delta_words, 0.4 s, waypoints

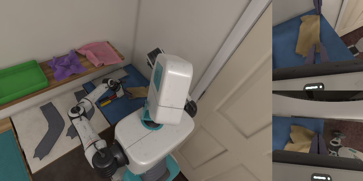R 281 998 790, 2 100 2, 55 1 -83, 2. L 75 982 746, 63 74 22, 32 1 -95, 14. Base. Camera 1020, 9 77 63, 99 -12 0

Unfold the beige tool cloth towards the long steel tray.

R right 0 open 2 L down 2 away 3 tipnear 1 tipleft 2 open 10 B500500500
